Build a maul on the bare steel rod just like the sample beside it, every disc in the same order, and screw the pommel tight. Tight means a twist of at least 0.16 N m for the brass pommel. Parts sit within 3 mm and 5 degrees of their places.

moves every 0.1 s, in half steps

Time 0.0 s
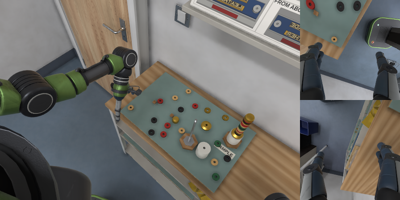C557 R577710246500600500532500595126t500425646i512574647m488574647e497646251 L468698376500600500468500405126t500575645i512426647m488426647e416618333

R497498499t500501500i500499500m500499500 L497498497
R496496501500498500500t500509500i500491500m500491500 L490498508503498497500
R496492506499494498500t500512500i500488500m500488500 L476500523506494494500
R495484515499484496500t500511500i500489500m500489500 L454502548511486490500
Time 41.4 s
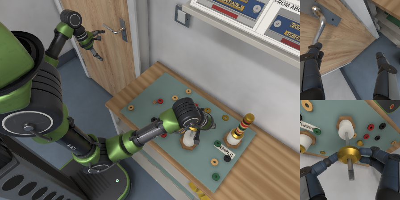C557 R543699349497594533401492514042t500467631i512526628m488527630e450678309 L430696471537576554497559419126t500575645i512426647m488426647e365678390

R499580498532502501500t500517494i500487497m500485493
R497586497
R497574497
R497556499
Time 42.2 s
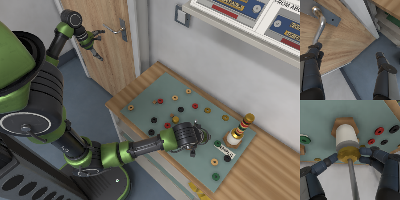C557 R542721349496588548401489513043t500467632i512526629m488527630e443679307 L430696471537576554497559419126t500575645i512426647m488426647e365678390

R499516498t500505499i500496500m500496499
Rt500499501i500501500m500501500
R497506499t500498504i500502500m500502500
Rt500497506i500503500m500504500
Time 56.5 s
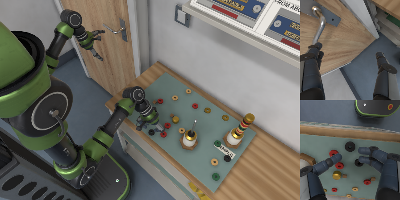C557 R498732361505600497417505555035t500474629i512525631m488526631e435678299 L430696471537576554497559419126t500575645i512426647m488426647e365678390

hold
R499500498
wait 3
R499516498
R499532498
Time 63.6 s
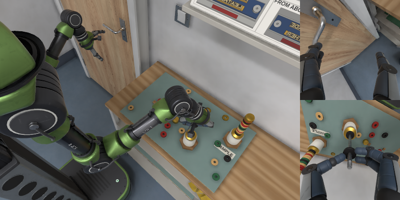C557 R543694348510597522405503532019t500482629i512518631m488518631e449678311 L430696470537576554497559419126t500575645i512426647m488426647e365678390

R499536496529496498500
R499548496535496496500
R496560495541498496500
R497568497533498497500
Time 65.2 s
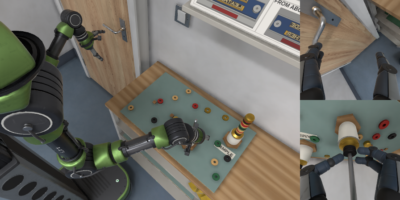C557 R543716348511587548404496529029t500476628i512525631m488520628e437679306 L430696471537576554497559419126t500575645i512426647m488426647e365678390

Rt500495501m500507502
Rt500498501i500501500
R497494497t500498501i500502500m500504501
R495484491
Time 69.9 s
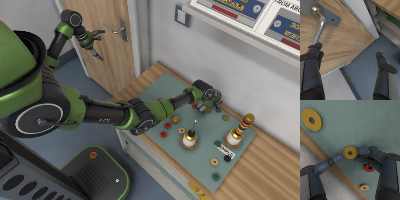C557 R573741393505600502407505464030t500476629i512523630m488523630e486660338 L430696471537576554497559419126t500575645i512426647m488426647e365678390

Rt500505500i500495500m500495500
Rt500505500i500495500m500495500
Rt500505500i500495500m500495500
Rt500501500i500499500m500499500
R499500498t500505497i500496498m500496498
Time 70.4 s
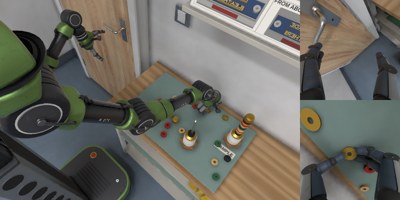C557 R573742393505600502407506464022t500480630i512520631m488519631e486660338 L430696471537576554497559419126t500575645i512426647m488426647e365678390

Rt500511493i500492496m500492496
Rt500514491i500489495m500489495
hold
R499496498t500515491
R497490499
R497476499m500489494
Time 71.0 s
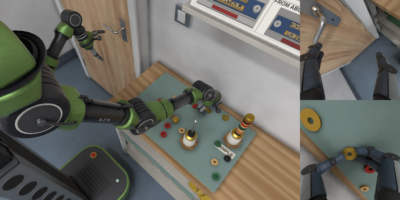C557 R573742393505600502407505464022t500480629i512520631m488519631e486660338 L430696471537576554497559419126t500575645i512426647m488426647e365678390

R497462499
R497440497
R493420492500502500500
R484402480500510500500
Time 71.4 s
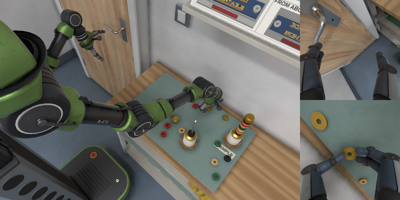C557 R573735393505600502407506464022t500480629i512520631m488519631e483662336 L430696471537576554497559419126t500575645i512426647m488426647e365678390

R471390461500518500500
R459384445500526500500
R450382431498532501500
R443386425499536503500
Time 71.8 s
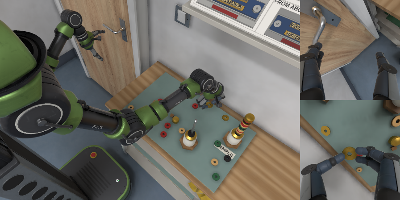C557 R568716385506600502403506476022t500480629i512520631m488519631e476668331 L430696471537576554497559419126t500575645i512426647m488426647e365678390

R440388421499540503500
R439392418499542503500
R439394418498542501500
R438396416498542501500
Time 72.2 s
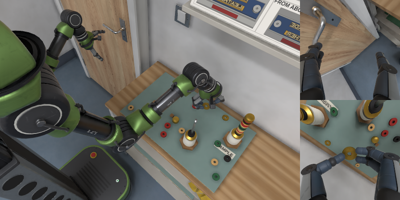C557 R558698372506600501400506498022t500480629i512520631m488519631e469672326 L430696471537576554497559419126t500575645i512426647m488426647e365678390

R436396415498542501500
R439400418499540503500
R443408423499538503500
R451428435499532503500
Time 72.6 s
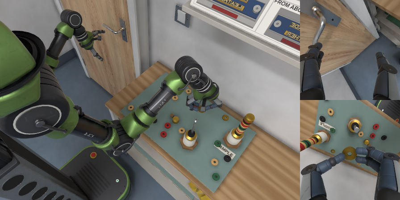C557 R549681358506600499402506521022t500480629i512520631m488519631e467673323 L430696471537576554497559419126t500575645i512426647m488426647e365678390

R464452451498524501500
R477476470498516501500
R488496485
R495506493
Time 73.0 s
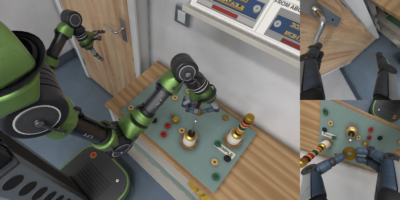C557 R544675352505600498405506532022t500480629i512520631m488519631e466674323 L430696471537576554497559419126t500575645i512426647m488426647e365678390

R499508496
R499506498
hold
R497502499
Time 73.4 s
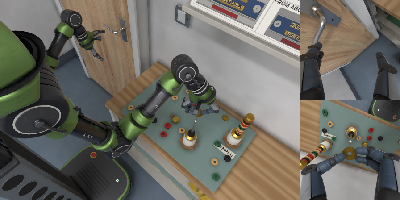C557 R544677351505600498405506532022t500480629i512520631m488519631e465674322 L430696471537576554497559419126t500575645i512426647m488426647e365678390

hold
hold
Rt500514492i500488494
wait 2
R493514487501500502500
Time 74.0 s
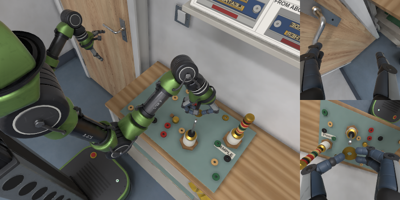C557 R544677351505600498405506532022t500480629i512520631m488519631e465674322 L430696471537576554497559419126t500575645i512426647m488426647e365678390

R490526478499500503500
R489534476
R495528485
R497524492
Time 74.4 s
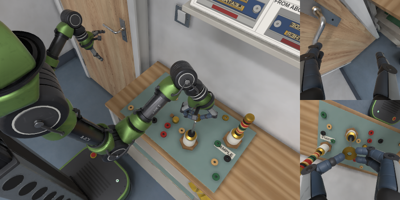C557 R543681349504600497405504532022t500480629i512520631m488519631e462675320 L430696471537576554497559419126t500575645i512426647m488426647e365678390

R499520498
R497516499509500497500
R497514497519500493500
R496512495526500491500
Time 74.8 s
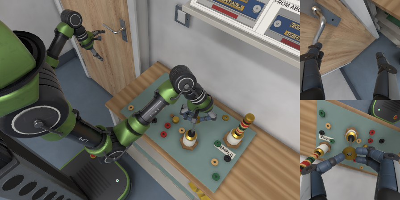C557 R543685348505600501405504532022t500480629i512520631m488519631e459676318 L430696471537576554497559419126t500575645i512426647m488426647e365678390

R495510493526500491500
R496518495519500493500
R497522497
R497520499
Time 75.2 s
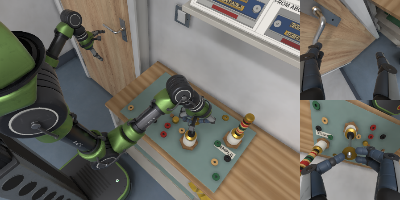C557 R543687348509599513406504533022t500480629i512520631m488519631e454677314 L430696470537576554497559419126t500575645i512426647m488426647e365678390

R500512500502500499500
hold
hold
hold
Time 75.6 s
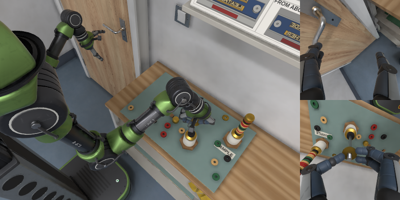C557 R543689348509599514406504533022t500480629i512520631m488519631e453677313 L430696471537576554497559419126t500575645i512426647m488426647e365678390

R497512499506498504500
R499524498511498507500
R499534498517498507500
R499536498522498503500
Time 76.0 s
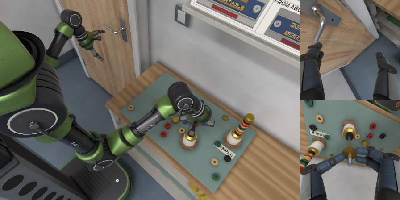C557 R543693348506598520405499532022t500480629i512520631m488519631e453678312 L430696471537576554497559419126t500575645i512426647m488426647e365678390

R499536496525498499500
R497540497529498498500
R498552494535498498500
R498560494541498496500
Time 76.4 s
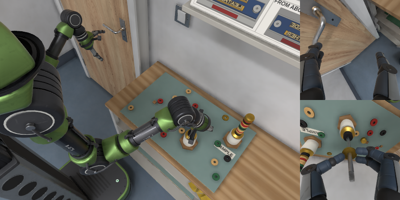C557 R543700348506593536405494530022t500480629i512520630m488519631e447678309 L430696471537576554497559419126t500575645i512426647m488426647e365678390

R499560496533500497500
R497552497
R497552499
R497548499
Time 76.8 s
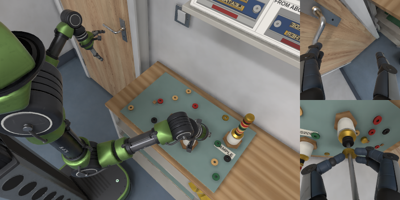C557 R543708348507588547405492529021t500481629i512518629m488519631e441679307 L430696471537576554497559419126t500575645i512426647m488426647e365678390

R497540499i500491496m500488494
R497530499t500510495i500493498m500491496
Rt500504498i500498499m500497499
R497510499t500499500i500501500m500501500
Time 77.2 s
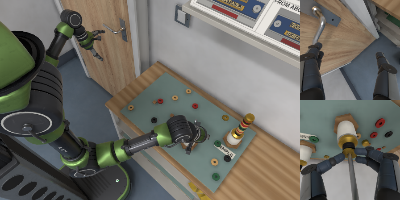C557 R543714348507588547405492529021t500480630i512518629m488519631e440679307 L430696471537576554497559419126t500575645i512426647m488426647e365678390

Rt500498500i500502500m500502500
Rt500496500i500503500m500504500
Rt500495500i500504500m500505500
Rt500491500i500508501m500507500
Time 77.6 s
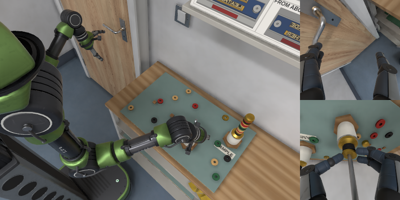C557 R543714348507588547405492529029t500476629i512521629m488523631e440679307 L430696471537576554497559419126t500575645i512426647m488426647e365678390

Rt500492500
Rt500495500
Rt500499500
R498492494t500502499i500498500m500498499
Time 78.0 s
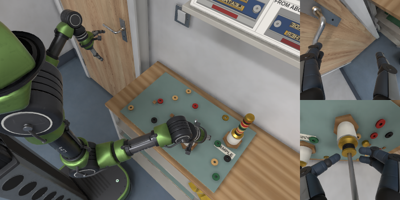C557 R543714348507588547405492529040t500470629i512527630m488527631e440679307 L430696471537576554497559419126t500575645i512426647m488426647e365678390

R494486489t500507497i500495498m500494498
R484480480497502499500t500502500i500499500m500498500
R471482472492504496500t500506498i500495499m500495499
R455490476488506496500t500498502i500502501m500502501
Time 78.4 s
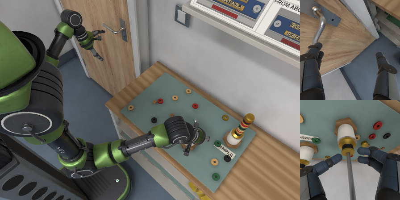C557 R540712345508589545405494531030t500476628i512523630m488523630e437679306 L430696471537576554497559419126t500575645i512426647m488426647e365678390

R437504489483508493500
R421518515478510493500t500497502
R409530543473508490500
R418534561471506489500
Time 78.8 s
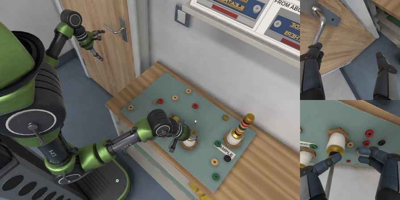C557 R528715348514594532407502536036t500473630i512526630m488525631e427678301 L430696471537576554497559419126t500575645i512426647m488426647e365678390

R438532571469500492500
R471530574471490496500
R504526577473482501500
R533524569473474507500
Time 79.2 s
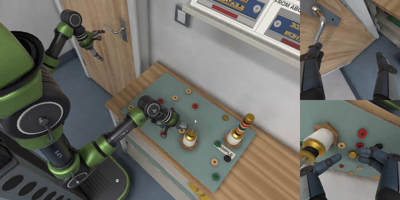C557 R523720360516597517405510530036t500473630i512526630m488526631e430678299 L430696471537576554497559419126t500575645i512426647m488426647e365678390

R551522554474470511500
R559522530475470513500
R558526507477472512500
R549530493482478509500
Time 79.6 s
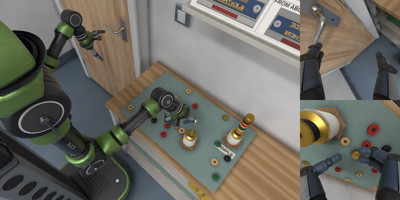C557 R532725365507600504401506512036t500473630i512526630m488526631e443678309 L430696471537576554497559419126t500575645i512426647m488426647e365678390

R534538488487484505500
R519538489
R508530493496496501500
R503520497
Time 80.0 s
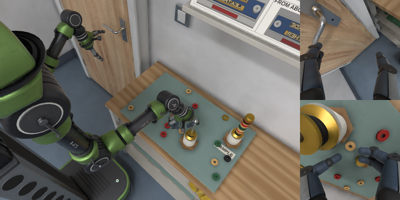C557 R536730363505600500400505507036t500473630i512526630m488526631e447678312 L430696471537576554497559419126t500575645i512426647m488426647e365678390

R499510498
R499506498
hold
hold
hold
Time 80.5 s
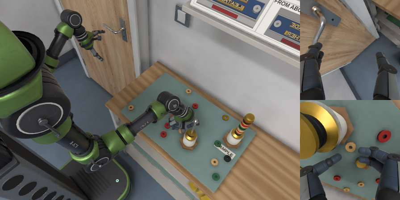C557 R536732363505600500400505507036t500473630i512526630m488526631e447678312 L430696471537576554497559419126t500575645i512426647m488426647e365678390

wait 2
R497516499
R497532499
R497544499
R497544499t500504500i500496500m500496500
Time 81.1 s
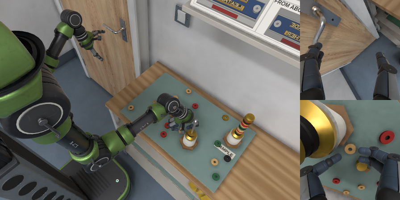C557 R536736363505600500400505507036t500473630i512526630m488526631e447678312 L430696471537576554497559419126t500575645i512426647m488426647e365678390

R499536498t500505500i500495500m500495500
R499528498t500505500m500495500
R499518498t500505500i500495500m500495500
Rt500505500i500495500m500495500
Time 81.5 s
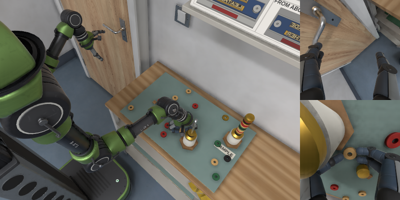C557 R536741363505600500400505507026t500478630i512521630m488521631e447678312 L430696471537576554497559419126t500575645i512426647m488426647e365678390

Rt500505500m500495500
Rt500501500i500499500m500499500
Rt500503497i500498498m500497498
hold
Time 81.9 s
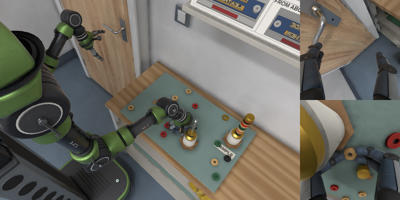C557 R536742363505600500400505507022t500480629i512519630m488519631e447678312 L430696471537576554497559419126t500575645i512426647m488426647e365678390

Rt500505498i500497499m500496498
Ri500496499
R497498499
R497492499t500504498m500495498
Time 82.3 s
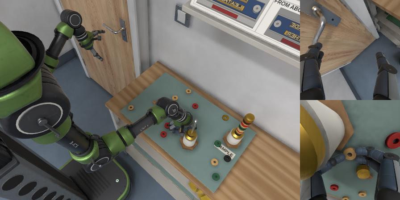C557 R536741363505600500400505507020t500482628i512519630m488519631e447678312 L430696471537576554497559419126t500575645i512426647m488426647e365678390

R497480499
R500464500t500506497i500495498
R496444501499500498500
R492426507499502496500
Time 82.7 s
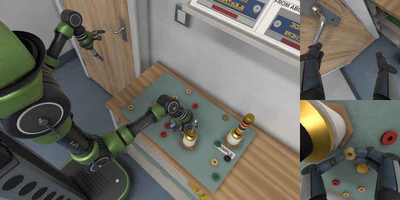C557 R536735363505600500400505507020t500481629i512519630m488518630e447678312 L430696471537576554497559419126t500575645i512426647m488426647e365678390

R486412514498506494500t500508496i500494497m500494497
R478402523495510493500
R478400521495512493500
R486400507496514495500t500509495i500493497m500493497
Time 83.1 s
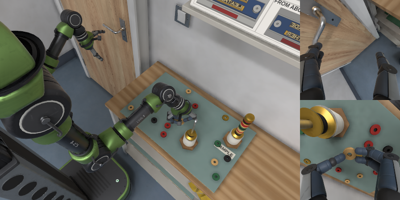C557 R533720366510600497401510512020t500482629i512519630m488518630e446678312 L430696471537576554497559419126t500575645i512426647m488426647e365678390

R498398488499514498500
R508390469501516502500t500510495i500492497m500492497
R514380463503518503500
R520372465501518504500
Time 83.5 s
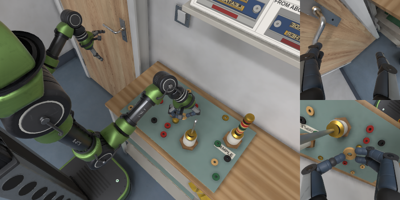C557 R534702362509600498403509521020t500482629i512519631m488518631e449678315 L430696471537576554497559419126t500575645i512426647m488426647e365678390

R524370472501516502500
R529372475501514502500
R533384467500512500500
R535404456500510500500
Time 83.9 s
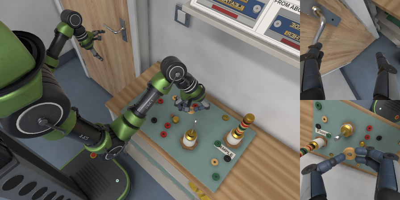C557 R538683358508600498404509528020t500482629i512519631m488518631e459676321 L430696471537576554497559419126t500575645i512426647m488426647e365678390

R532432453500508500500
R523460458500506500500
R515484469
R507500483
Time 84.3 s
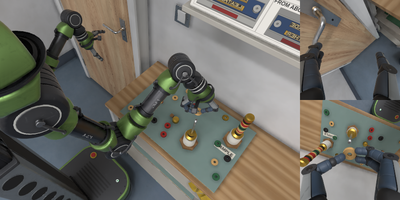C557 R543675351508600497405508532020t500482629i512519631m488518631e465674322 L430696470537576554497559419126t500575645i512426647m488426647e365678390

R502506493
R499508498
R497506499
R497504499
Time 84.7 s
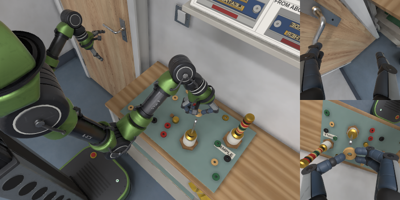C557 R544676351508600497406509532020t500482629i512519631m488518631e464674322 L430696471537576554497559419126t500575645i512426647m488426647e365678390

R497502499
hold
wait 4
R496514489
R493528479502502499500
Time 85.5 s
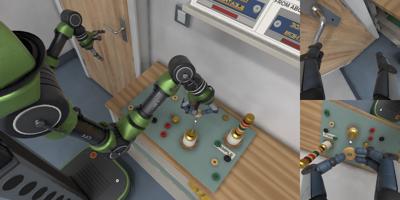C557 R544677351508600497406509532020t500482629i512519631m488518631e464674321 L430696471537576554497559419126t500575645i512426647m488426647e365678390

R493534479
R495530487
R498524494
R497522499502500499500
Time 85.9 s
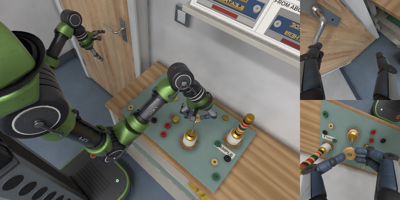C557 R543682348508600498406509533020t500482629i512519631m488518631e460676318 L430696470537576554497559419126t500575645i512426647m488426647e365678390

R497522497511498496500
R499522496521498493500
R496524495521500493500
R496526495
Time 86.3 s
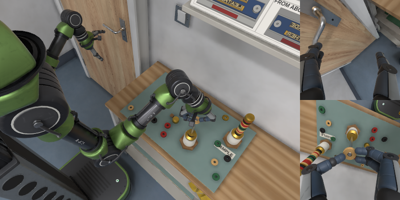C557 R543686348511599506406508533020t500482629i512519631m488518631e455677315 L430696471537576554497559419126t500575645i512426647m488426647e365678390

R497520497
R499512498502500499500
Rt500511494
hold
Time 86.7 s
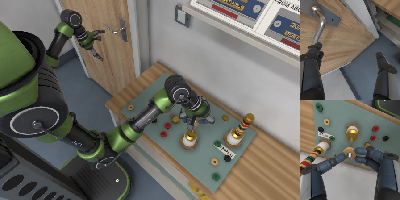C557 R543689348512599508406508533020t500482629i512519631m488518631e453677314 L430696471537576554497559419126t500575645i512426647m488426647e365678390

R497498499
R497498499
R497506499506498500500
R500518500518496502500
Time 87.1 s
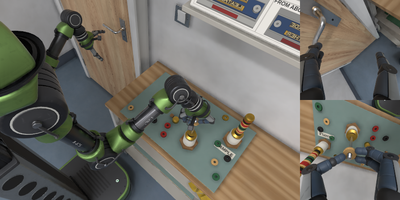C557 R543689348511599510406508533020t500482629i512519631m488518631e453677314 L430696471537576554497559419126t500575645i512426647m488426647e365678390

R499530498527496503500
R499534496530496502500
R499536496530498500500
R497538497527498499500
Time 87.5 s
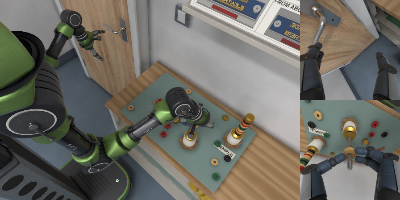C557 R543695348510596526405501531020t500482628i512519631m488518631e449678310 L430696470537576554497559419126t500575645i512426647m488426647e365678390

R499544496531498497500
R499558496539496497500
R498558494539496497500
R497546497527498497500
